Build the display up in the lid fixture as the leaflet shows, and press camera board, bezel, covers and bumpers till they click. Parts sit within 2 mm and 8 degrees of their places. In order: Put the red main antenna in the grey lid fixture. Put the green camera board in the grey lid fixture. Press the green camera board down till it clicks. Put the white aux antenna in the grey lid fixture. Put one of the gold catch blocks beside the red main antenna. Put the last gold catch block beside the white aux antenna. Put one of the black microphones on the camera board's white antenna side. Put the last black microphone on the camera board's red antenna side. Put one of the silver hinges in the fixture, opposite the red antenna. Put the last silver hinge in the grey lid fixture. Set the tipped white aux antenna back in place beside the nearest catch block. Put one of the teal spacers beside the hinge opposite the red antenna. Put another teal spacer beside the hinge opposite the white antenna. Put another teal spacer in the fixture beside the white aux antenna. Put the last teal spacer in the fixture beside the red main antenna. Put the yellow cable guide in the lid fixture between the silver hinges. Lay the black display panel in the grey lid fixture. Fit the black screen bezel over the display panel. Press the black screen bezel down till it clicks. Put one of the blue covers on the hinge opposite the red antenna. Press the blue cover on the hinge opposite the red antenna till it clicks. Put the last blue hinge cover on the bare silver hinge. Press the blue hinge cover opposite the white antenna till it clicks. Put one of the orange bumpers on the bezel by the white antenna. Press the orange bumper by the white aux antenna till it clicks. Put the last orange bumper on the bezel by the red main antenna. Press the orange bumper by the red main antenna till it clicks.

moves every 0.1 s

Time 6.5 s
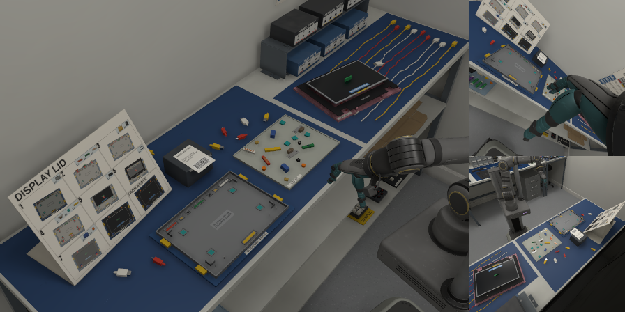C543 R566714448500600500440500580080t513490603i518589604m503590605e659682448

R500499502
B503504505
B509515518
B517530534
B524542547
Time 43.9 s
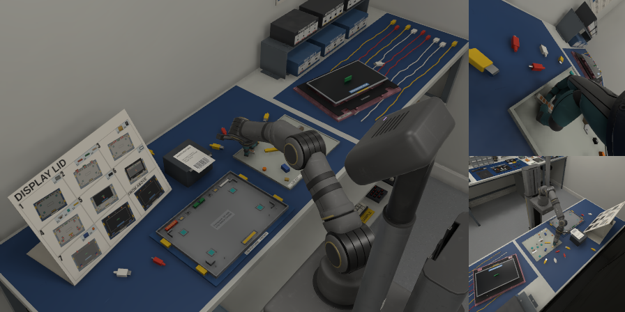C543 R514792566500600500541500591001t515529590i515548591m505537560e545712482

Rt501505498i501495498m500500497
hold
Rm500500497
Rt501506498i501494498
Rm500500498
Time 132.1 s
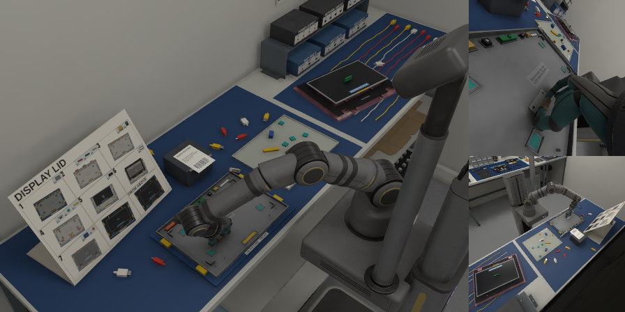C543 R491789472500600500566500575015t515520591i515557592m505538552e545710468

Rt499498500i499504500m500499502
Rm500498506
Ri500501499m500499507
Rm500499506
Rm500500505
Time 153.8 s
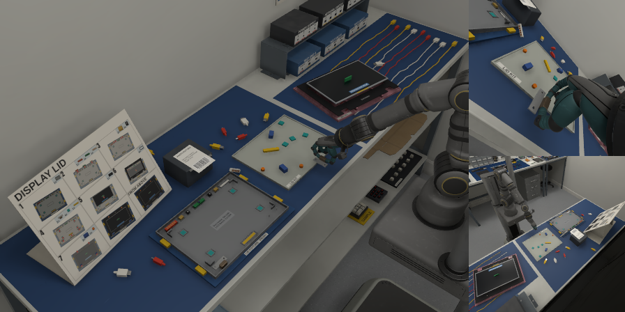C543 R572777542500600500428500569011t514523591i515555592m505538553e643678497

hold
R500500501
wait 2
B501501500
B504507500
B509518500
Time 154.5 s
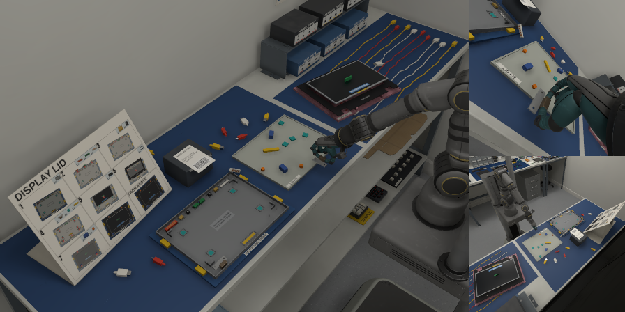C543 R571777542500600500428500569011t514523591i515555592m505538553e642678497

Rt502509496 B516530500
B522540501
B526548501
B529555501
B532559500
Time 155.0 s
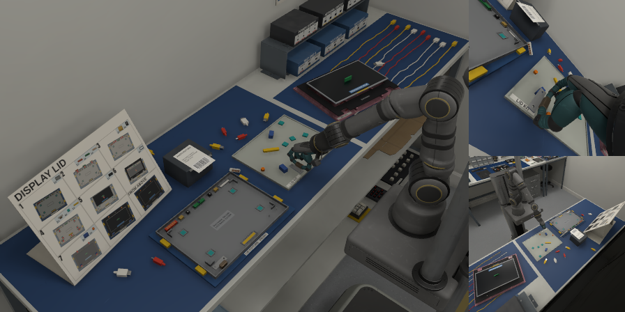C543 R549777533500600500428500569011t516523591i515555592m505538553e620678489

B533561501
B532560501
B530557501
B528551500
B524544500
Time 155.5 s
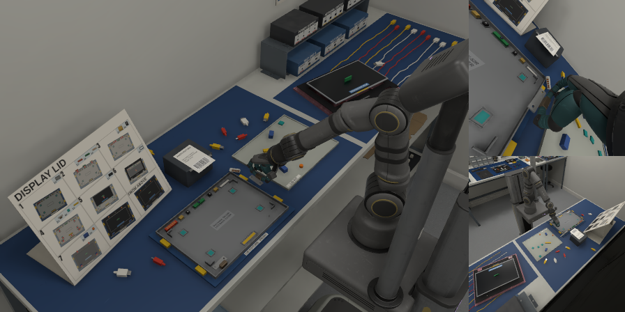C543 R517778521500600500428500569011t516523591i515555592m505538553e589678477

B519534500
B513524501
B506512501
hold
hold
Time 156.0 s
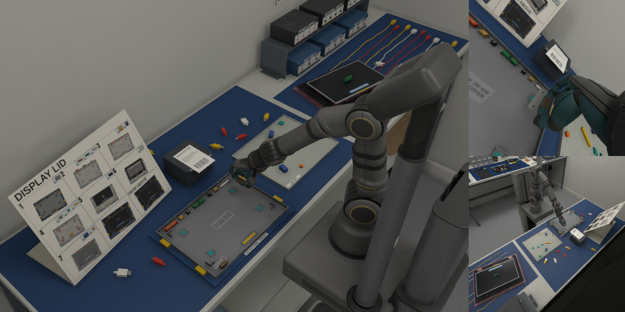C543 R506778516500600500427500569011t516523591i515555592m505538553e578678472

hold
hold
hold
hold
R503500498500505500500
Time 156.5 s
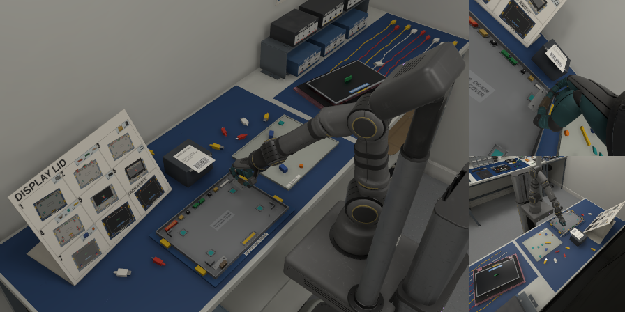C543 R506777516500600500428500569011t516523591i515555592m505538553e578678472

R507499495500511500500
R514499489500522500500
R520499484500533500500
R526499480500543500500t499509496
R529500477500549500500
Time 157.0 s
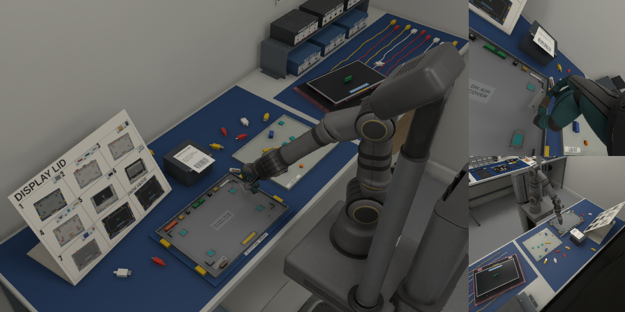C543 R513777511500600500460500592011t515523591i515555592m505538553e581677470

R531500475500551500500
R532500474500552500500
R532500474500552499500
R532501474499552499500
R529505476499549499500
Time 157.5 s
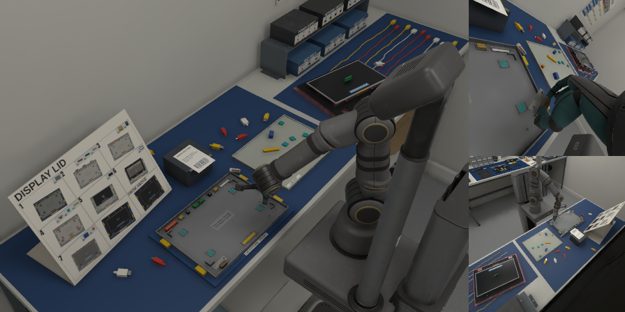C543 R526777500499600501532500595011t515523591i515555592m505538553e579678469

R525509479499543499500
R519515485499532499500
R512519490499520500500
R506518495499510500500
R502514498
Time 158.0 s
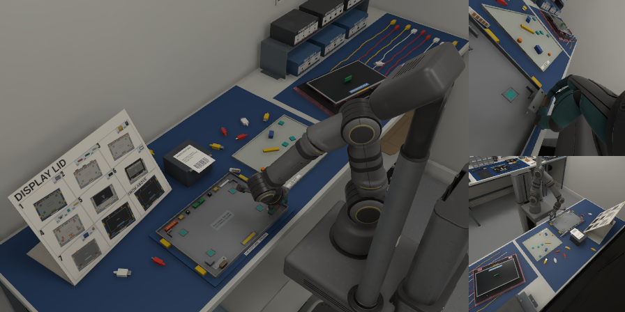C543 R533784495500600500564500577011t515523591i515555592m505538553e572679469

hold
R500503501
R500500501500500500500
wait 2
R501501499500501500500
R501502498500502500500
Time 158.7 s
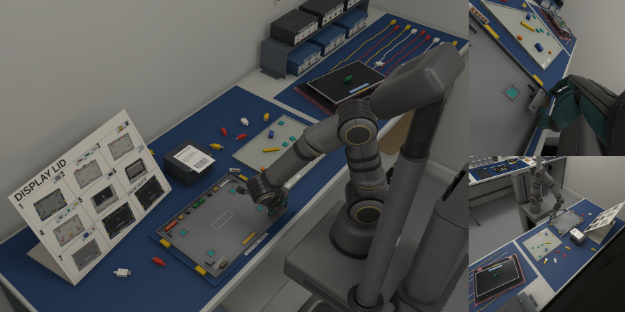C543 R533785495500600500565500576011t515523591i515555592m505538553e570679469

R501505498
R501507499
hold
hold
hold
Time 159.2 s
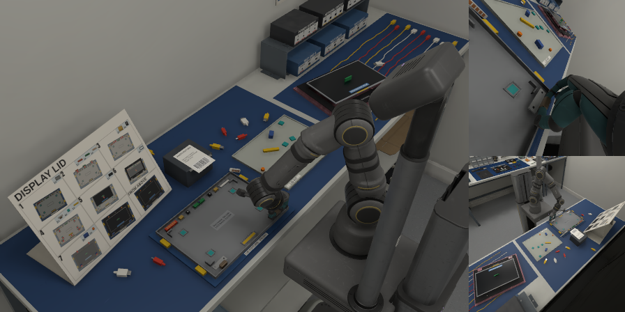C543 R533787494500600500566500575011t515523591i515555592m505538553e568680469

R500500501
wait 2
R500502501
R500505501
R500507501
R500507501
R500505501
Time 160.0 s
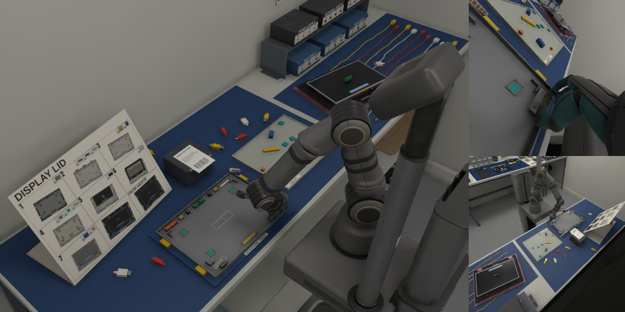C543 R533789494500600500566500575011t514523591i515555592m505538553e566680469

hold
hold
hold
Rt501504499i501495498
Rt500499500i500499500
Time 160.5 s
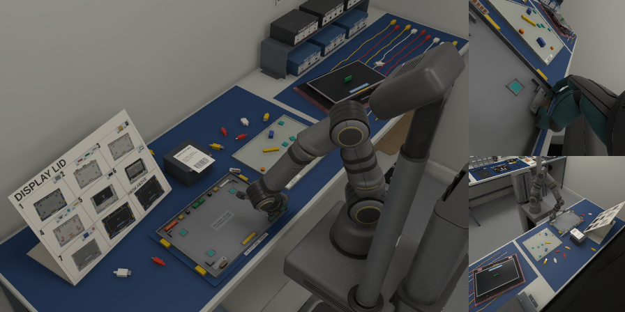C543 R533790494500600500566500575011t515523591i515555592m505538553e565681469

Ri500501500
Rt499498500i499502500
Rt500498500i500503500
Rt500497500i500503500
Rt500497500
Rt500499500i500502500m500499502
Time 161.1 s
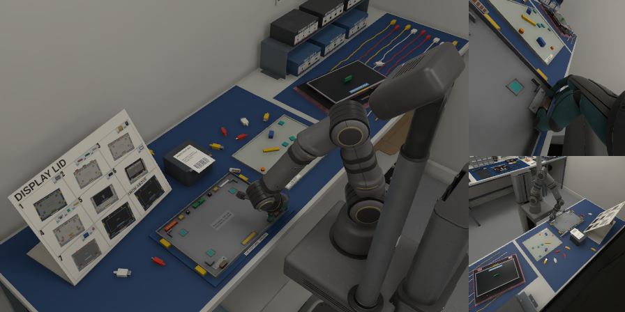C543 R533790494500600500566500575016t514519591i515558592m505538553e565681469

Ri499501500m500499506
Rm500498506
Rm500499506
Rm500500504
Rm500501503
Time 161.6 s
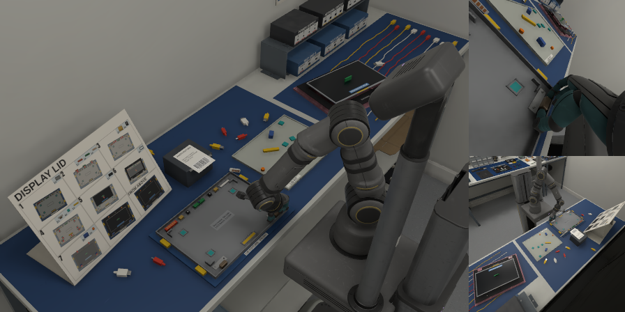C543 R533790494500600500566500575016t514519591i514559592m505536560e565681469

hold
Rm500500501
R500496501
R500491502t500503500i500497500
R496483506500497501500t500502499i500498499
R492478510501493501500t500504499i501496498m500500499
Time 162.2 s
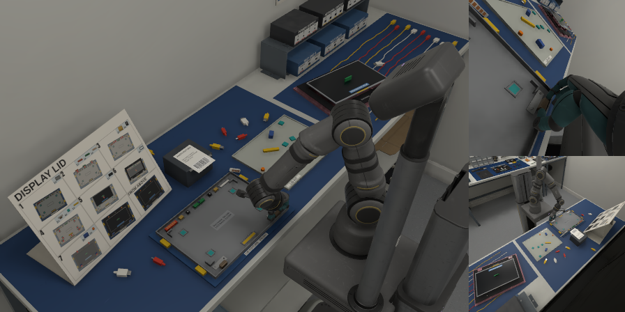C543 R533787494500600500566500576014t514520591i514558592m505536562e568680469

R489479514501490502500t500504500i500497500m500500501
R488483515501489501500t500501500i500498500m499500500
R491489512501492501500m500500501
Ri500499500
Rt500502499i500496499m500500499
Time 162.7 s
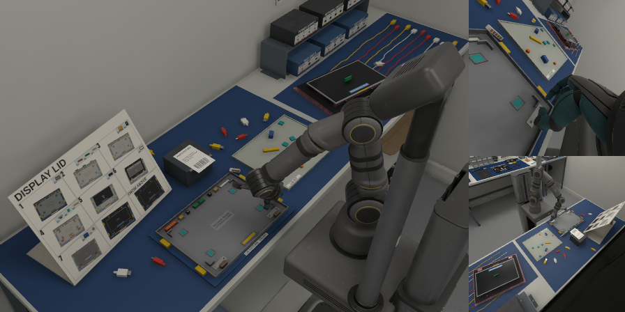C543 R529781499498600501556500583010t514522590i514555591m505536562e572679469

Rt500500501i500499500m500501500
Rt500503499i500498499m500500499
Rt500501501i500502501m500500501
Rt500501500 B496500500
B484499500
B471497500
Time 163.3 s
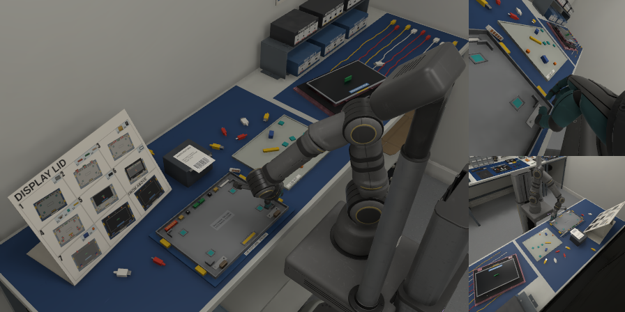C543 R530781498498600501556500583008t514524590i515555592m505536563e574679468

B466497501
B474498501
hold
hold
hold
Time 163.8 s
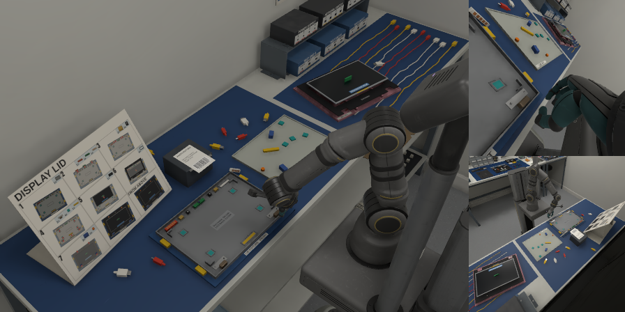C543 R539781492498600502555500583008t514524590i515555592m505536563e582679462

hold
hold
hold
hold
R496500506500496501500
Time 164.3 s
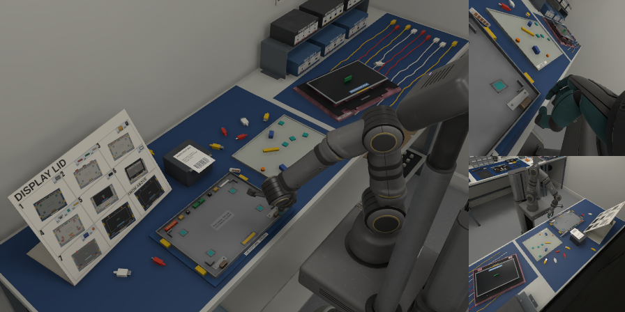C543 R538781492498600502555500583008t514524590i515555592m505536563e582679462

R490500514501491502500
R478500528502481503500
R468500541502472505500
R458500552502463507500
R453499559502458508500
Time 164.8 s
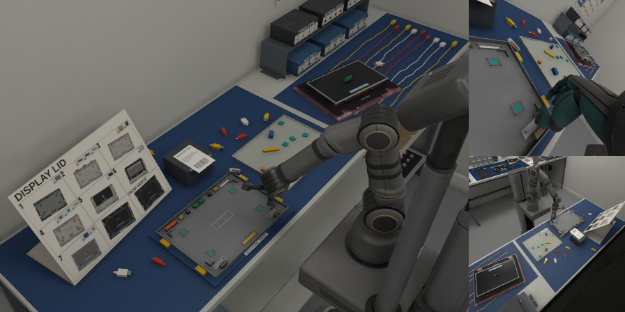C543 R527781505491600502525501597008t514524590i515555592m505536563e581679464

R451499562501456509500
R451499563501456509500
R455500557499459509500
R460500551499464508500
R465500545498468507500
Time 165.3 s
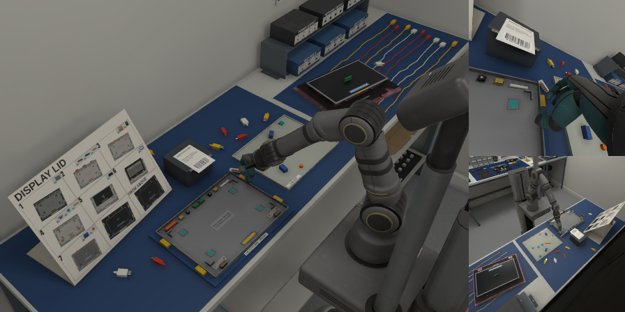C543 R507781528482598492468501595008t514524590i515555592m505536563e574682472

R469500542499472506500
R473500537499476506500
R481500527499483505500
R489501515
hold
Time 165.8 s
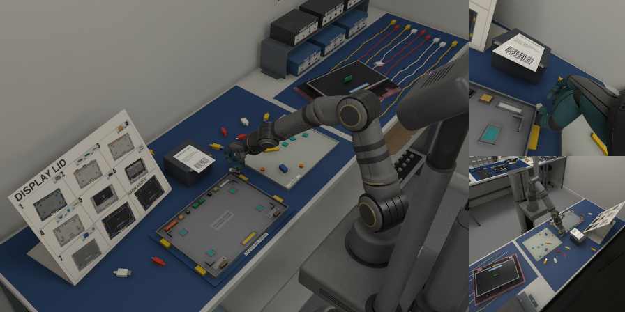C543 R499782539480597486444500583008t514524590i515555592m505536563e577689492

hold
hold
hold
R500503501
R500506501
R500510501
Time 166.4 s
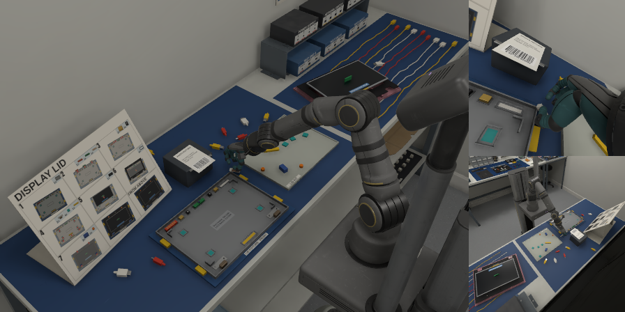C543 R498783539479597485443500582008t514524590i515555592m505536563e576689493

R500512501
R500511500
R500510501
hold
hold
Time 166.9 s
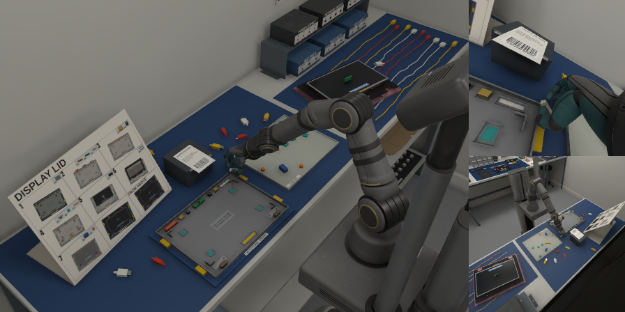C543 R498788540479597485444500583008t514524590i515555592m505536563e573690493

hold
Rt500502500i500497500
R500500500t500505500i500495500
Ri500494500
Ri500494499
Ri501494499
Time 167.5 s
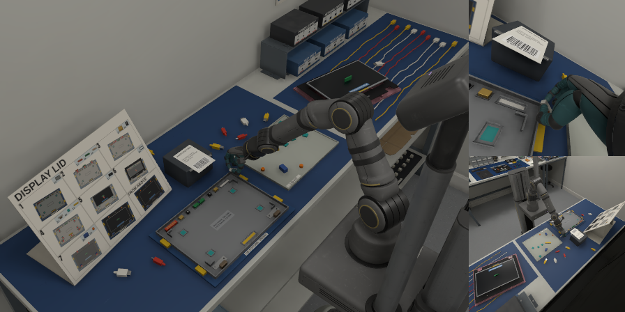C543 R498788540479597486444500583001t514529590i515549592m505536563e572691492

Ri501495500
Rt500498500i500499500
Rt500500499i500499499m500500499
Rt501503498i501497497m500500497
Rt501505497i501495497
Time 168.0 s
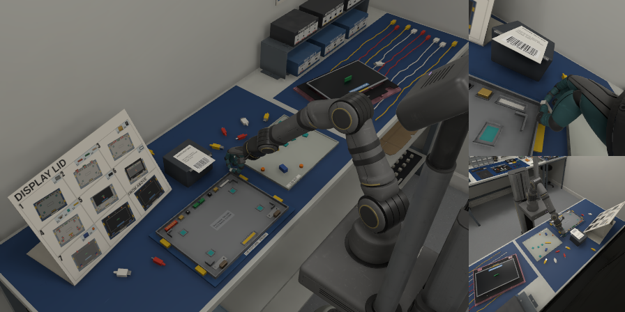C543 R498788540479597486444500583000t514529590i516546591m505536561e572691492

Rm500500497
Rt501506498i501495498m500500497
hold
Rm500500497
Ri500494498
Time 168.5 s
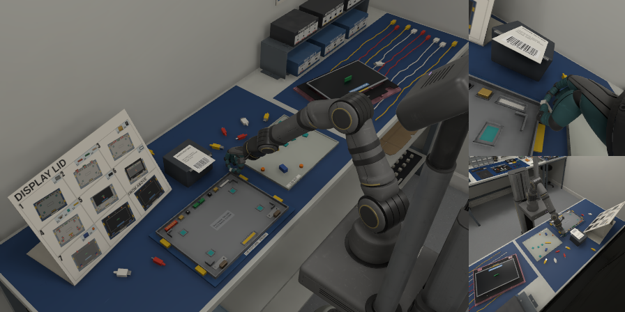C543 R498788540479597486444500583000t515529590i517546591m505537557e572691492

Ri500494497m500500497
hold
hold
R500493500t501506497m500501498
R500486500
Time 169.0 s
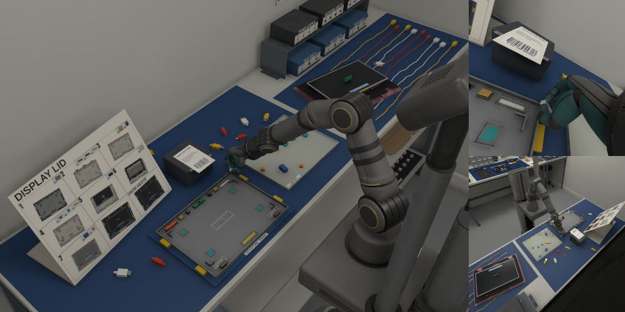C543 R498787539479597486444500583000t515529590i516546592m505537554e573690493

R501479499
R500479496501502499500
R498485487503507495500
R496492477505513490500
R494496468506519486500
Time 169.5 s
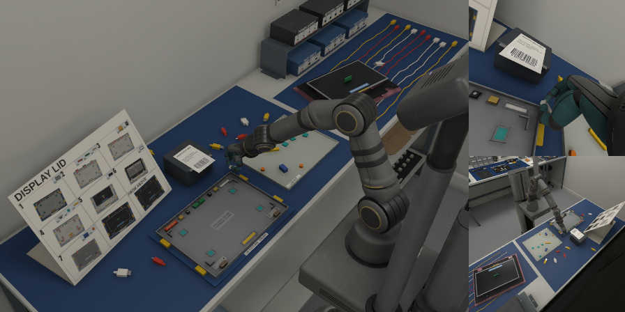C543 R498781535485598490451501587000t515529590i516546592m505538553e573687486

R493496463507524484500
R492497461508527482500
R492498459507528481500
R492499458505528479500
R493500458503527479500
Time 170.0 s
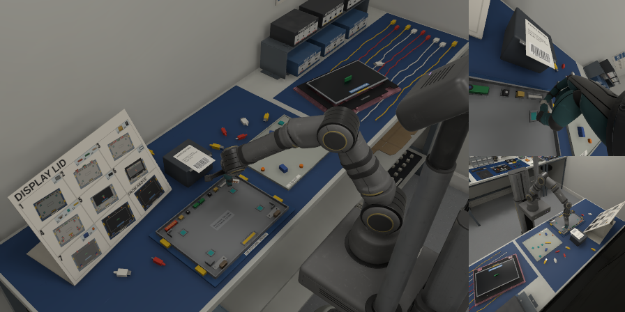C543 R496780519509600501487500599000t515529590i516546592m505538553e562689474

R493504458501526479500
R493509461500525480500
R495515468499521484500
R497518479498514489500
R500515489499508494500
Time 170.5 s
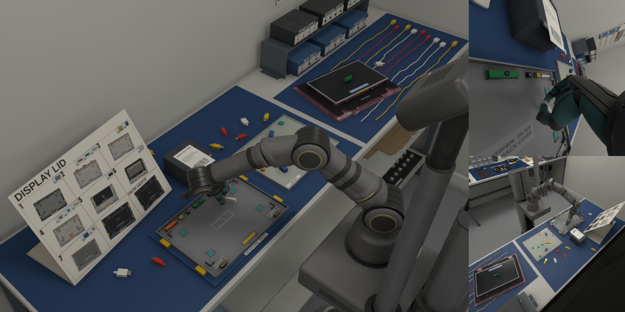C543 R494785505531595495517500599000t515529590i516546592m505538553e547701471

R501509496499503497500
hold
hold
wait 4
R501499502
hold
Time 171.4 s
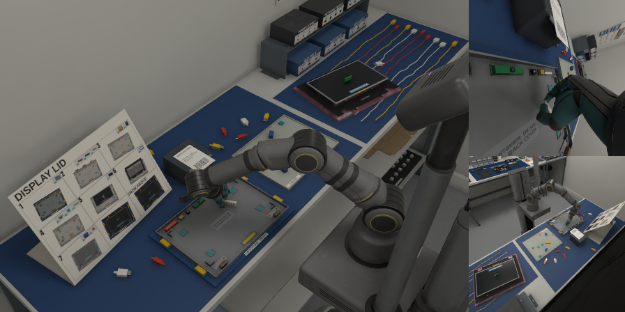C543 R494786504533594494519500598000t515529590i516546592m505538553e545704471

hold
hold
R501502500
R501505500
R501509500
R501510500t501504498i501495497
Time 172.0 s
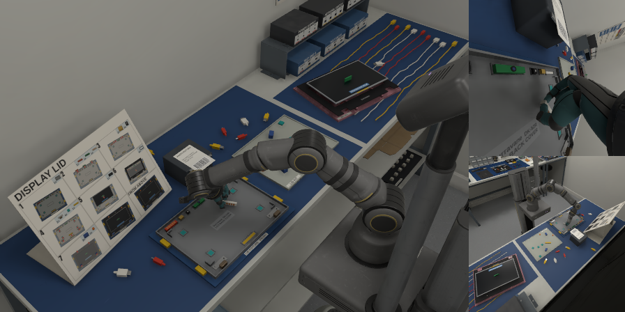C543 R494788504533594494519500598000t515529590i516546592m505538553e545704471

Rt500502499i500498499
Rt500499500i500501500
R500501501t500499500i500502500
Rt500498500i500502500
Rt500497500i500503500
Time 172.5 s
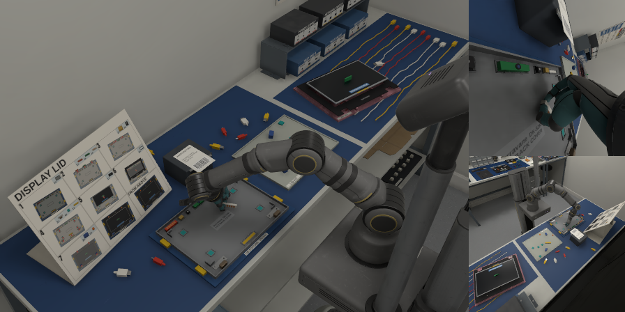C543 R494790504533594494519500598002t515528590i516547592m505538553e544705471

Rt500495500i499506500m500500501
Rt500496500i499506500m500499505
Rt500499500m500500505
Rm500500505
Rm500500505
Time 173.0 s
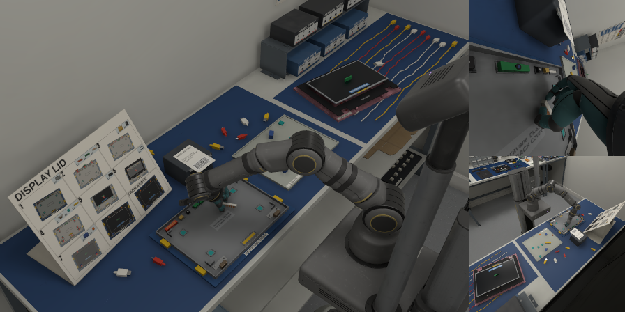C543 R494790504533594494519500598008t515524590i515554592m505537558e544705471

hold
Rm500500503
hold
Rm500500501
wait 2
R501495501
R501491500t500497500i500503499
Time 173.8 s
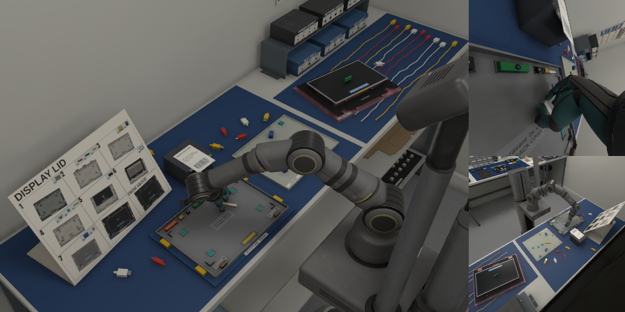C543 R494789504533594494519500598008t515524590i515554592m505537562e544705471

R500484499500496499500t499492501i499508500
R498480497500491498500t498487502i498513500
R495480493500481496500t498485503i498515503e510487497
R493482490500472495500
R491489486500463493500
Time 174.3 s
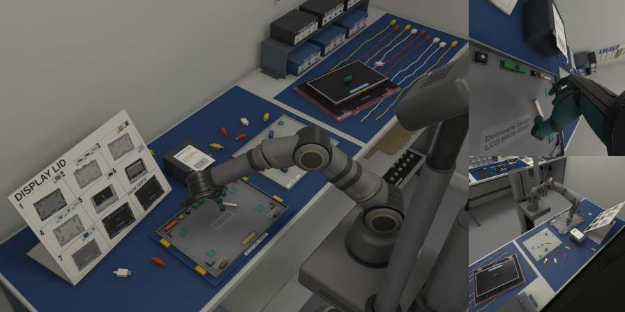C543 R493782502537593502496500600033t513508593i512571594m505537562e547700470

R490494485501457492500
R490498483502453491500t500499500
R491499483504452492500
R491500483505452492500
R491500483506452493500
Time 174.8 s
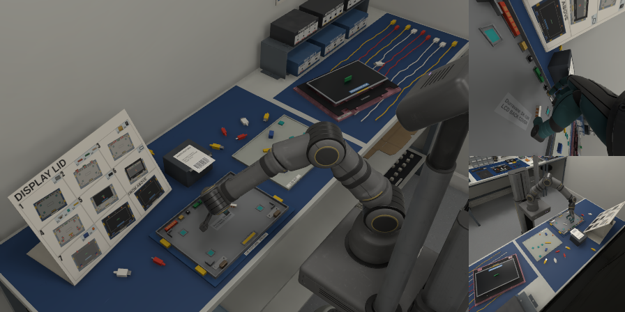C543 R489781496537587532435500576034t513507593i512572594m505537562e553694466

R492501484506455494500
R493500485506459495500
R495500488505469497500
R497500492503478498500
R498500497501488499500
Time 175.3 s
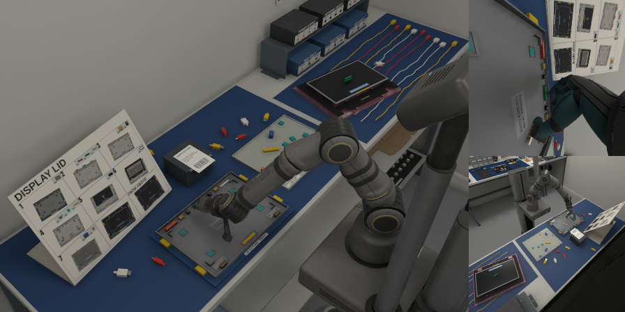C543 R485781491521582554407500536034t513507593i512572594m505537562e559689464

hold
R500500501
hold
hold
B500496500
B500483500
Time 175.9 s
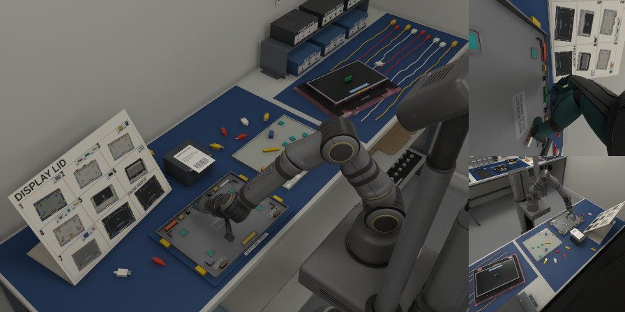C543 R486781491520582554406501533034t513507593i512572594m505537562e560688464

B500467500
R503499504500500501500 B499456500
R502499503 B499454501
B499463501
B500479500
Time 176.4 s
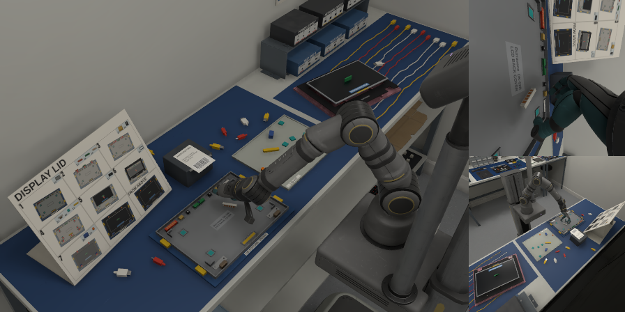C543 R499781507519582554406500533034t513507593i512572594m505537562e573688478

hold
hold
hold
hold
hold
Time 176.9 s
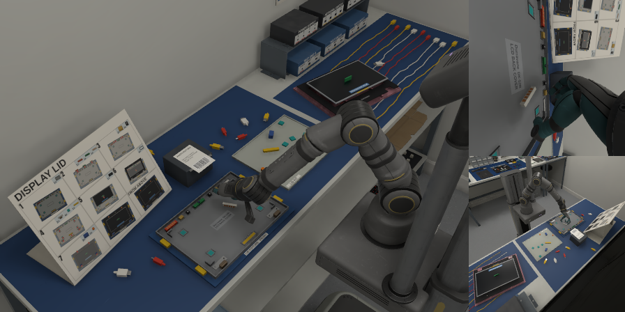C543 R499781506519582554406500533034t513507593i512572594m505537562e574688480

hold
R499500499501496500500
R498500497501492499500
R497501495502488499500
R497502494502488499500
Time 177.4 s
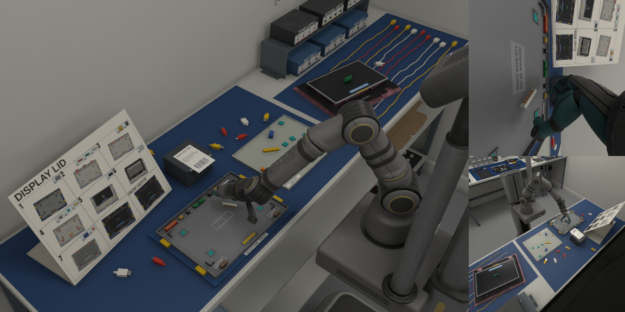C543 R498781505515581557403500525034t513507593i512572594m505537562e574688479

R498506496502490500500
R499509498
R500508500
hold
hold
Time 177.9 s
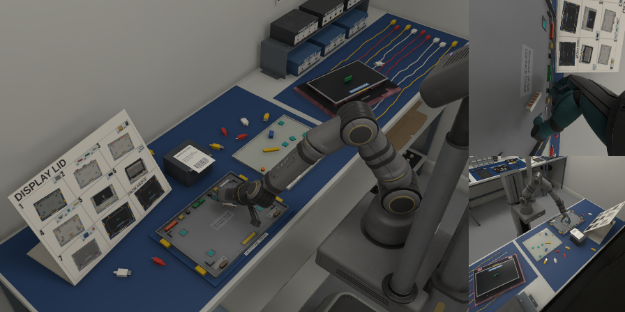C543 R497784504511580559402500518034t513507593i512572594m505537562e573688479

R501500501
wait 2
R500504501500502500500
R499509501
R499514501500502500500
R500514501
R500510501
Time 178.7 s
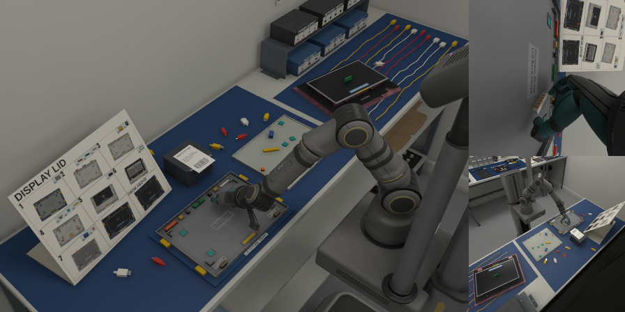C543 R497788504512580559402500520034t513507593i512572594m505537562e571690479

hold
hold
Rt500502498i500498497
Rt501506497i501496497
Ri501496498
Ri501496499
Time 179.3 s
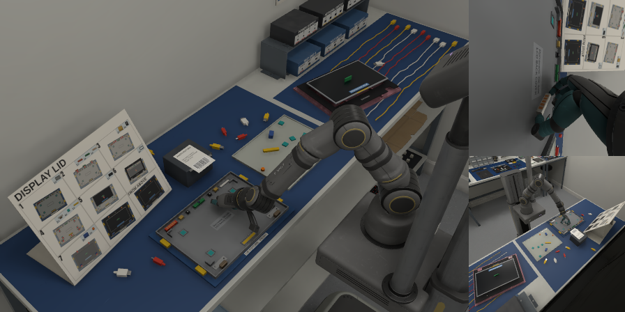C543 R497789504512580559402500520028t513511591i513568592m505537562e570691479

Rt500505500i500495500
Rt500503500i500497500
Rt500502500i500498499
Rt500504499i500496498m500500498
Rt500506499i501494498m500500497
